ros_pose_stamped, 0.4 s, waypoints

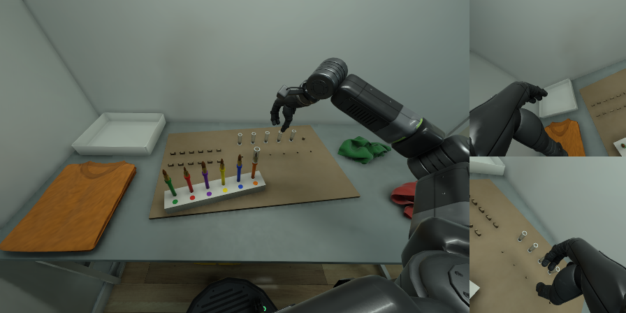R 521 -330 1019, -1 1 -100, 100 8 -1, 29, tips 15 25 125, 23 68 125, 6 69 125, -10 40 65, -22 39 59. L 525 151 1371, 0 0 -100, -100 0 0, 96, tips 15 12 123, 21 -106 124, 4 -106 125, -13 -107 122, -28 -104 102. Base. Head -17 44. Camera 94 -26 1376, 66 -21 -72, -29 -96 1
right_pose: {position: {x: 0.5207, y: -0.3296, z: 1.0194}, orientation: {x: -0.678, y: -0.735, z: 0.001, w: 0.007}}
right_gripper: {position: 0.0290}
right_thumb: {thumb_x: 0.0153, thumb_y: 0.0248, thumb_z: 0.1245}
right_index: {index_x: 0.0234, index_y: 0.0684, index_z: 0.1249}
right_middle: {middle_x: 0.0063, middle_y: 0.0691, middle_z: 0.1251}
right_ring: {ring_x: -0.0098, ring_y: 0.0400, ring_z: 0.0652}
right_little: {little_x: -0.0217, little_y: 0.0385, little_z: 0.0591}
left_pose: {position: {x: 0.5245, y: 0.1513, z: 1.3711}, orientation: {x: 0.707, y: -0.707, z: -0.001, w: 0.001}}
left_gripper: {position: 0.0960}
left_thumb: {thumb_x: 0.0150, thumb_y: 0.0120, thumb_z: 0.1231}
left_index: {index_x: 0.0211, index_y: -0.1057, index_z: 0.1242}
left_middle: {middle_x: 0.0040, middle_y: -0.1062, middle_z: 0.1253}
left_ring: {ring_x: -0.0125, ring_y: -0.1069, ring_z: 0.1215}
left_little: {little_x: -0.0281, little_y: -0.1044, little_z: 0.1022}
base: {forward: 0.0000, left: 0.0000, turn_left: 0.000}
head: {pan: -0.298, tilt: 0.763}

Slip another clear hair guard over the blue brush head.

right_pose: {position: {x: 0.6027, y: -0.4549, z: 0.9370}, orientation: {x: -0.764, y: -0.646, z: 0.002, w: 0.001}}
right_gripper: {position: 0.0289}
right_thumb: {thumb_x: 0.0154, thumb_y: 0.0247, thumb_z: 0.1245}
right_index: {index_x: 0.0233, index_y: 0.0684, index_z: 0.1250}
right_middle: {middle_x: 0.0063, middle_y: 0.0692, middle_z: 0.1250}
right_ring: {ring_x: -0.0098, ring_y: 0.0401, ring_z: 0.0660}
right_little: {little_x: -0.0214, little_y: 0.0387, little_z: 0.0589}
left_pose: {position: {x: 0.5245, y: 0.1514, z: 1.3711}, orientation: {x: 0.707, y: -0.707, z: -0.001, w: 0.001}}
base: {forward: 0.0001, left: 0.0001, turn_left: 0.000}
